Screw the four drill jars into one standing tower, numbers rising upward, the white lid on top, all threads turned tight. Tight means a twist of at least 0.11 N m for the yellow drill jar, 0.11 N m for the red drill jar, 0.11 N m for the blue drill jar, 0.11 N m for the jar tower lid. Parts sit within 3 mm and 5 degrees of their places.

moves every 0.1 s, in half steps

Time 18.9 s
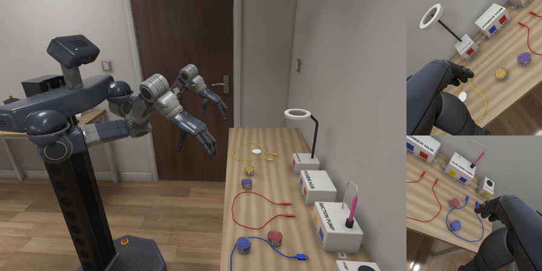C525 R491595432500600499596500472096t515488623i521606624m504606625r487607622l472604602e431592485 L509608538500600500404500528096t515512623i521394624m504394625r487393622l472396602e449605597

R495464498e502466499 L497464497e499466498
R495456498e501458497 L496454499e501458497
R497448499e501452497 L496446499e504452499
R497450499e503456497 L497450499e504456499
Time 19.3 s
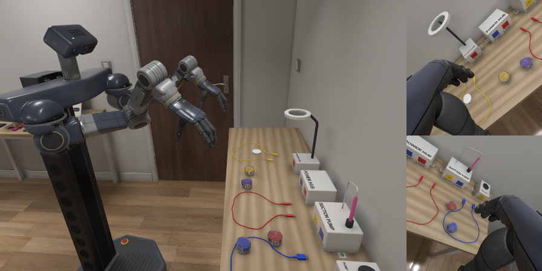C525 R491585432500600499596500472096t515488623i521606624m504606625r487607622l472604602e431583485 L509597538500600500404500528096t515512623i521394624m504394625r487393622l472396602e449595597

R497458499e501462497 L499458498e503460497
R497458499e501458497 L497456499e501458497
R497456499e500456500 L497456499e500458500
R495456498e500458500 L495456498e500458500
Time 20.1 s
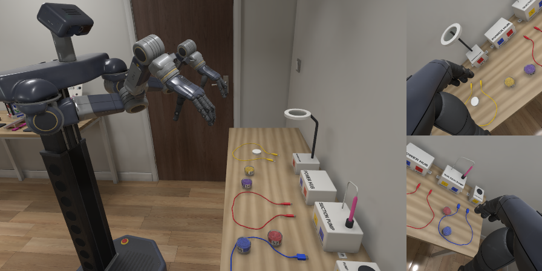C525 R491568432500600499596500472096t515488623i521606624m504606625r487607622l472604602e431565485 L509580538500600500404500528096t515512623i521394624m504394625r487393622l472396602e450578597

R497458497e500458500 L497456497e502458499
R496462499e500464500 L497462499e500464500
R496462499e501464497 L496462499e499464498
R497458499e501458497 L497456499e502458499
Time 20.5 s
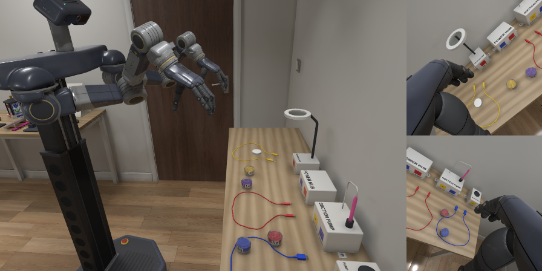C525 R491559432500600499596500472096t515488623i521606624m504606625r487607622l472604602e431557485 L509571538500600500404500528096t515512623i521394624m504394625r487393622l472396602e450570597

R497462497e501462497 L497462499e502464499
R497470497e502470499 L497468497e501470497
R497476499e498474501 L497474497e497474499
R497486499e499484503 Le496484501
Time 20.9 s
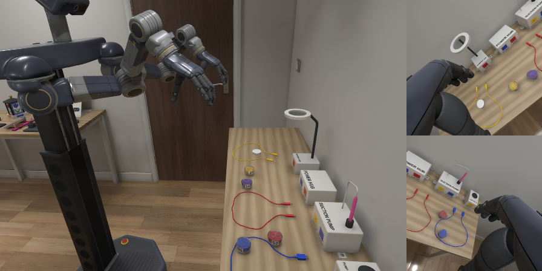C525 R491553432500600499596500472096t515488623i521606624m504606625r487607622l472604602e431549485 L509565538500600500404500528096t515512623i521394624m504394625r487393622l472396602e449562597

L496496499
hold
hold
hold
hold
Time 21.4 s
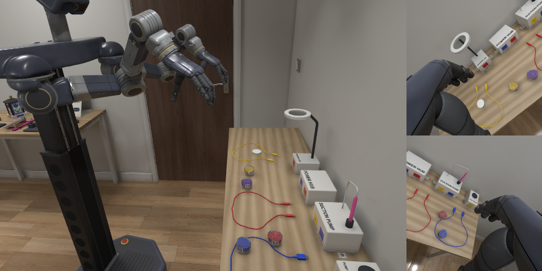C525 R492553432500600499596500472096t515488623i521606624m504606625r487607622l472604602e431549485 L509565538500600500404500528096t515512623i521394624m504394625r487393622l472396602e449561597

R495498498 B501502499
B505508498
B511517496
B517525493
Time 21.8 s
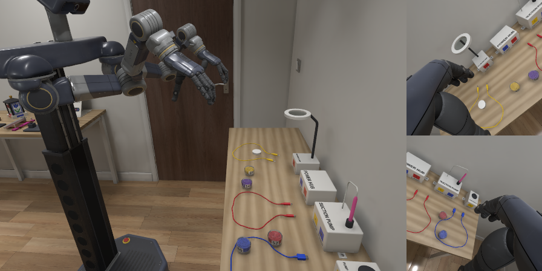C525 R493553433500600500596500472096t515488623i521606624m504606625r487607622l472604602e434549488 L511564539500600500404500529096t515512623i521394624m504394625r487393622l472396602e453561599

B522532491
L507504506 B526538489
B530544487
B533548486
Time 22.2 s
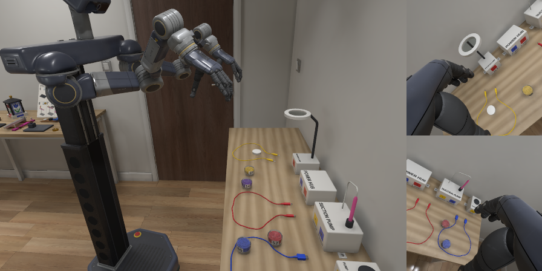C525 R505553441500600499595500469096t515488623i521606624m504606625r487607622l472604602e449549498 L526565546500600500405500531096t515512623i521394624m504394625r487393622l472396602e472562608

B535552486
B537554485
B538555484
B538555484
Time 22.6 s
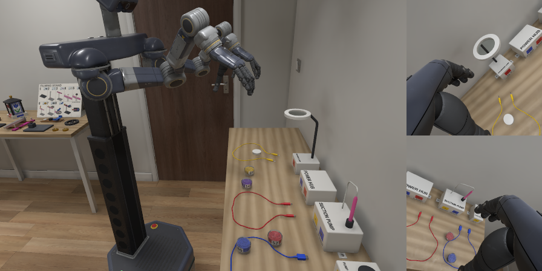C525 R527553454500600499593500464096t515488623i521606624m504606625r487607622l472604602e471549512 L553565558500600500407500536096t515512623i521394624m504394625r487393622l472396602e499562621

B537554485
B535552485
B532548486
B529543488
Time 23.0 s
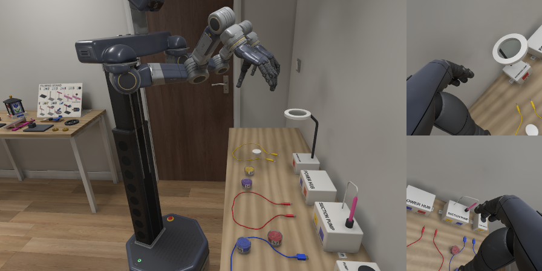C525 R547553464499600499592500460096t515488623i521606624m504606625r487607622l472604602e493549524 L578566567499600500409500540096t515512623i521394624m504394625r487393622l472396602e526561633

B526537489
B521531491
B516524493
B511516496
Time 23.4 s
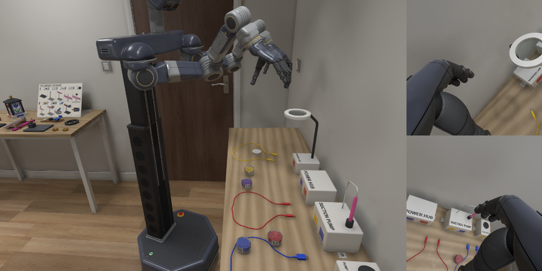C525 R559553470499600499590500457096t515488623i521606624m504606625r487607622l472604602e507549532 L593566571499600500410500543096t515512623i521394624m504394625r487393622l472396602e543561639

B505508498
hold
hold
hold
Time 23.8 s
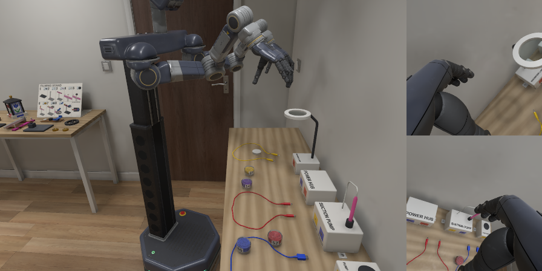C525 R559553470500600499590500457096t515488623i521606624m504606625r487607622l472604602e509549533 L594565572500600500410500543096t515512623i521394624m504394625r487393622l472396602e545561640

hold
hold
hold
hold
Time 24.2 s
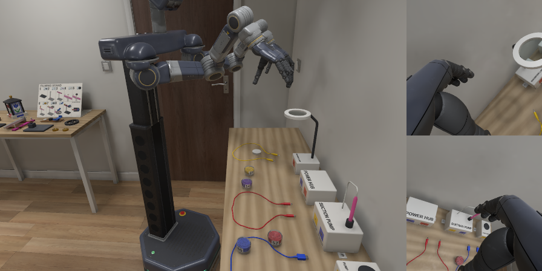C525 R560553470499600499590500457096t515488623i521606624m504606625r487607622l472604602e509549533 L595565572500600500410500543096t515512623i521394624m504394625r487393622l472396602e545562640

hold
hold
hold
L497500499i501500500r500511501l500502501
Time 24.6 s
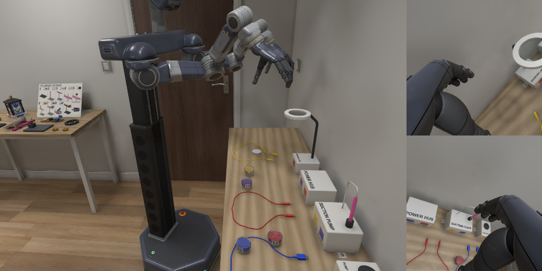C525 R560553470500600499590500457096t515488623i521606624m504606625r487607622l472604602e509549533 L594565572500600500410500543096t515512623i521394624m504394625r487393622l472396602e545561640

R500500500 Li502500500m501500500r500542494l502524507
Li502500500m502500500r502563467l506554496
Lr503549448l507560468
Ll505537455
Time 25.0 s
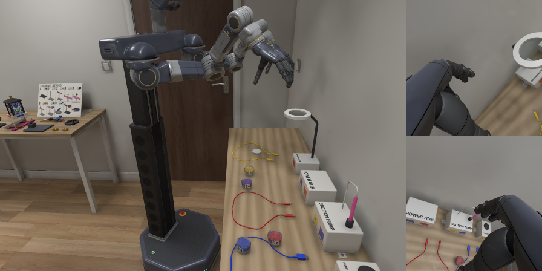C525 R560553470500600499590500457096t515488623i521606624m504606625r487607622l472604602e509549533 L595565572500600500410500543096t515512623i523394624m506394625r489458589l477452596e545562640

Ll501510466
Ll500500486
L497498499r500500498l500498495
Lr500499496l500499497
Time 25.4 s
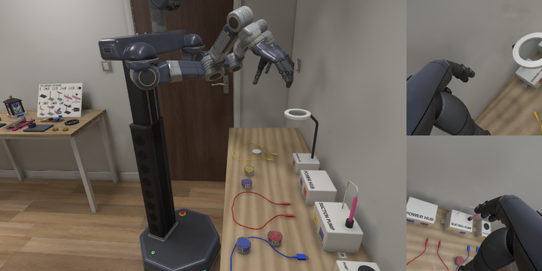C525 R560553470500600499590500457096t515488623i521606624m504606625r487607622l472604602e509549533 L595565572500600500410500543096t515512623i523394624m506394625r490460570l479462562e545562640

Ri501500500r500489501l500498501
Ri502500500m501500500r500458494l502476507 Lr500500498
Ri502500500m502500500r502437467l506446496 Lr500500499
Rm502500500r503451448l507440468
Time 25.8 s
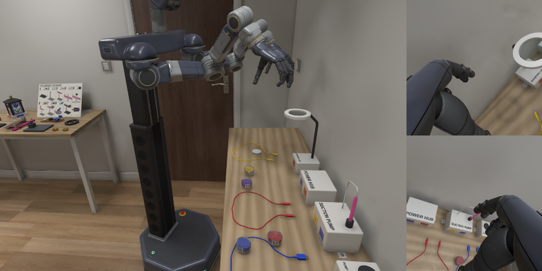C525 R560553470500600499590500457096t515488623i523605624m505606625r488560612l474575609e509549533 L595565572500600500410500543096t515512623i523394624m506394625r490460567l478461560e545562640

Rl505463455
Rl501490466
hold
Rt500501500i500498501m500499500r500501495l500501494 Lt500499500i501502500m500501500
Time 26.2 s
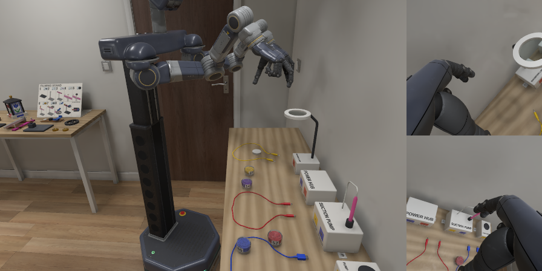C525 R560553470500600499590500457096t515488623i523606624m506606625r490539570l478538563e509549533 L595565572500600500410500543096t515512623i523394624m506394625r490460566l478461560e545562640

R494514507500498500500t500509501i500488501m500491500 L489514493496500501500t500491501i500512501m500509500
R492540518502494499500t500512501i500486501m500488500 L478536487489498504500t500488501i500515501m500512500
R492568531502490499500t500515501i501489500m500488500 L465564479481496507500t500486501i500512500m500512500
R492590541500488500500t500503501i501502500m500499500 L454588472474494510500t500491500i500505500m500505500
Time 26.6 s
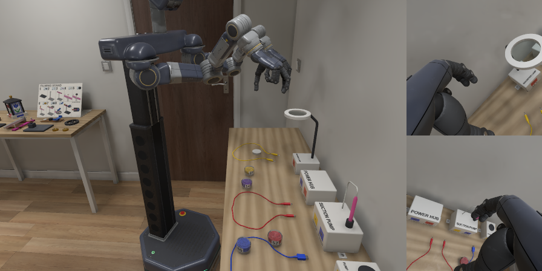C525 R560562474500600500592500461077t515500624i523591626m506595625r490540566l479539560e507555536 L591574569497600492409500542077t515500624i523410625m506406625r490460566l478461560e542571640

R489602547500486500500t500511501i500496500m500495500r500500499l500501499e458574543 L448600468470494511500t500497500i500502500m500505500e434610499
R487606547499486498500t500504500i500497500r500499500l500501500e451572541 L447602466470494511500t500499500i500502500m500502500e419610494
R487606547499486498500t500501499r500499500e447572536 L445604467470494511500t500494500i500504500m500505500r500500498l501500498e403612480
R487606547500486500500t500497499r500500501e445572529 L445604465470496511500t500497500i500501500m500501500r499500500l501500500e390610466
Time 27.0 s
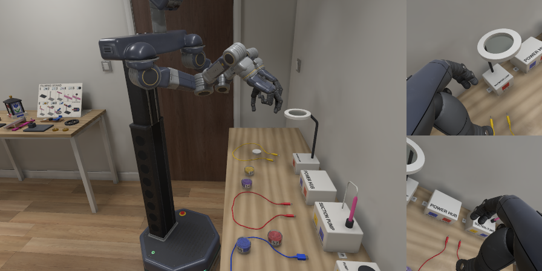C525 R558585485500600500596500471068t515506625i524589626m506590625r490540566l478540560e496572545 L580596561489594469407502537068t515495624i523413625m506410625r490460566l479461559e524596638

R489604547500486500500t500511500i499494500m500493500r500501498l501500499e440570522 L446604464470496511500t500501500i500498500m500501500e373604451
R489604547500486500500t500501500i500498500m500498500r500501500l501499500e436566517 L446604464471494513500t500503500r500500501e358594426
R492582537500490500500t500508500i500497500m500496500r500500499l500500499 L457580471476494511500t500502500i500499500e383566426
R494546519502494499500t500495500i500502500m500502500r500500501l500500501 L474542482487498505500
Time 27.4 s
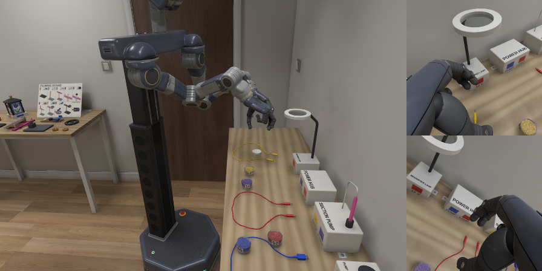C525 R556607495500600499598500480061t515510625i524586626m506586625r490540566l479539559e483586549 L569617553484584449406502533069t515495624i523411625m506411625r490460566l479461560e496615624

R495522510 L486522490494500502500
R497516510500498500500 L489518493494500502500
R497516510500498500500 L490518495494498502500
R496518506500498500500 L489518493496498501500e479506482
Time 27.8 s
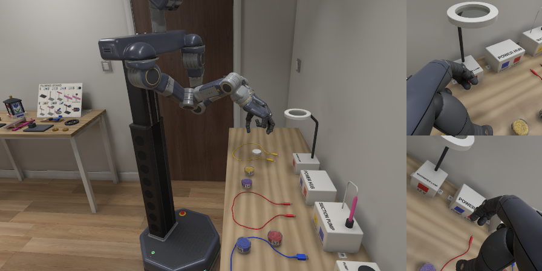C525 R556611497500600500598500482066t515507625i523587626m506588625r490540566l479539560e480588550 L567622551483581444405502532069t515495624i523412625m506411625r490460566l479461560e488618617

R494518507500496500500 L488516491496500501500e483502495
R495516508 L492512490496500499500e502482552
R496516508500498500500 L490514491496500499500e530444629
R497518510500498500500 L486520497495498504500e537428636
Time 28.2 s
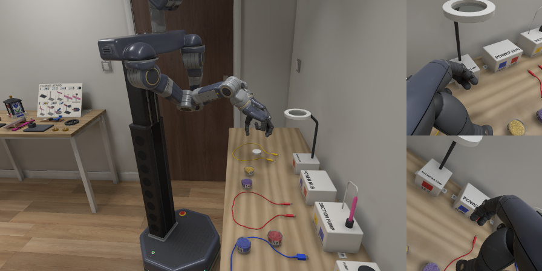C525 R555615499500600500599500484066t515506625i523587626m506588625r490540566l479539560e477591550 L565625549483580442405503532069t515495624i523412625m506411625r490460566l479461560e489613630

R497518510 L485520499493498505500e519454574
R495526510500496500500 L483526489491498503500e498480530
R492558524500490500500 L474556469483498506500e496478529
R491590539500488500500 L464584454476496509500e514466538
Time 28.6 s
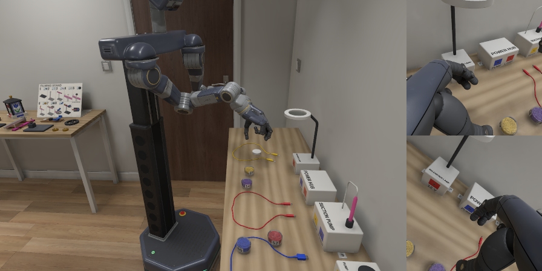C525 R555623503500600500599500488066t515506625i523587626m506588625r490540566l479539560e472595549 L562633546480574435405501531069t515495624i523412625m506411625r490460566l479461560e491605642

R489606547499486498500 L466586453474494510500e540468532
R490606548501486497500 L474572458477494508500e561472520
R491604550502486499500 L483550466485496506500e555484505
R491602546500486500500 L490530474491498503500e539492496
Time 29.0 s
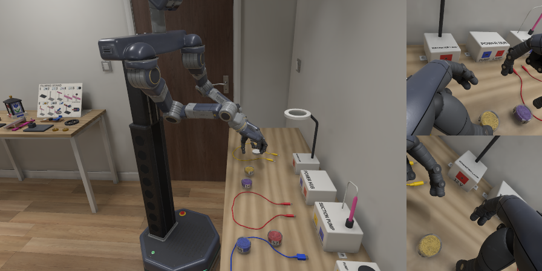C525 R553647514500600500600500499066t515506625i523587626m506588625r490540566l479539560e459604546 L556648536478561424404500527069t515495624i523412625m506411625r490460566l479461560e501600647

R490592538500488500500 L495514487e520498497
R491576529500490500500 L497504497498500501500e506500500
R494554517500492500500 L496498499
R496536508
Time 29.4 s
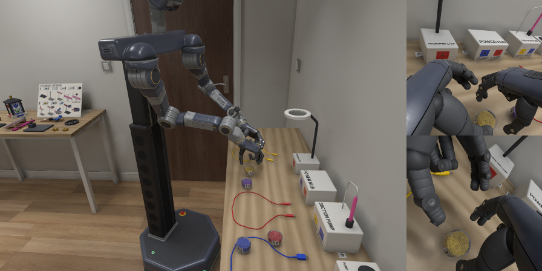C525 R552664520499600500600501507066t515506625i523587626m506588625r490540566l479539560e454608542 L556650535478559422404499527069t515495624i523412625m506411625r490460566l479461560e503600646

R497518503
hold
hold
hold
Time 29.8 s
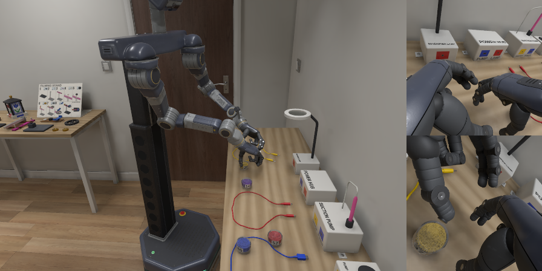C525 R552667521500600500600500507066t515506625i523587626m506588625r490540566l479539560e453609541 L556650535478559422404500527069t515495624i523412625m506411625r490460566l479461560e503600646

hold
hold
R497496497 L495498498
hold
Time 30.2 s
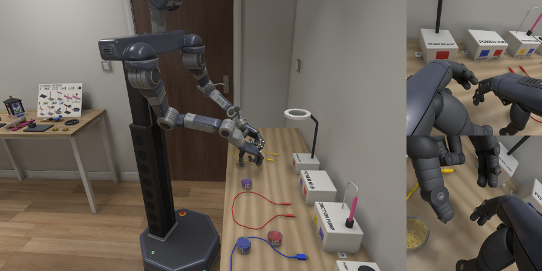C525 R552666520500600500600500507066t515506625i523587626m506588625r490540566l479539560e453609541 L555650535478559422404500527069t515495624i523412625m506411625r490460566l479461560e503600646

hold
R497498503499496498500 L499498503
R490496519499486498500 L508494523e559446527
R481492537502474499500 L520492544e622386543
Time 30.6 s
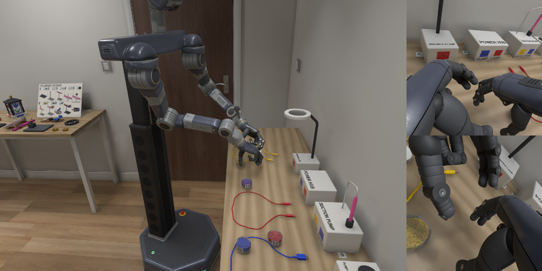C525 R551666522500600500599500512066t515506625i523587626m506588625r490540566l479539560e452609540 L556650537478559422404500527069t515495624i523412625m506411625r490460566l479461560e507595649

R475488558500460500500 L535488562
R470488569500452500500e479512484 L541482566
R470492564500454500500e484508487 L537482559
R473500555502460499500e493508486 L523486545e526444501
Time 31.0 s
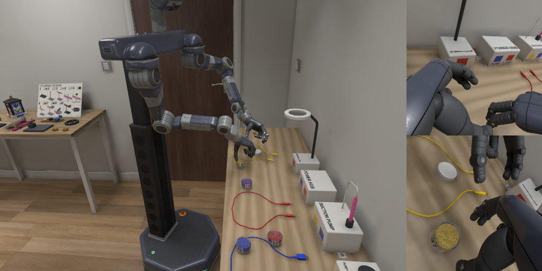C525 R546664534500600500592500539066t515506625i523587626m506588625r490540566l479539560e447612537 L564647549478559422404500527069t515495624i523412625m506411625r490460566l479461560e532567652

R481508535502470499500 L509492524e505480502
R489514517500480500500 L501498508e504494499
R496510506 Le502498499
R498504501
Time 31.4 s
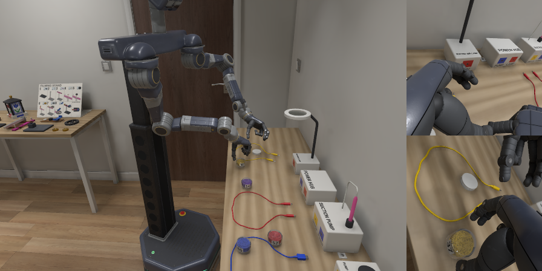C525 R543666541501600500582500557066t515506625i523587626m506588625r490540566l479539560e447613535 L566646554478559422404500527069t515495624i523412625m506411625r490460566l479461560e533564652

hold
hold
R497516499t500502500i500497500m500496500
R499532498t500503500m500495500
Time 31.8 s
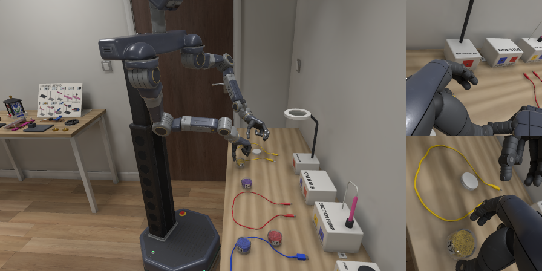C525 R543668541500600500582500557065t515507625i523587626m506587625r490540566l479539560e447613534 L566646554478559422404500527069t515495624i523412625m506411625r490460566l479461560e533564652

R499534496i500497500m500495500
R497528499t500503500i500496500m500495500
R497516499t500503500i500496500m500495500
Ri500496500m500495500
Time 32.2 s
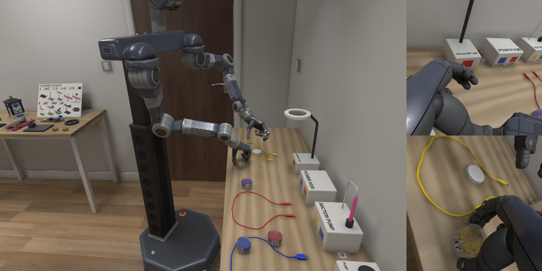C525 R543674540500600500582500557056t515510625i523582626m506580625r490540566l479539560e447614533 L566646554478559422404500527069t515495624i523412625m506411625r490460566l479461560e533564652

Rt500503500i500495500m500495500
Rt500504500i500495500m500495500
Ri500495500m500495500
Rt500504500i500494500m500495500
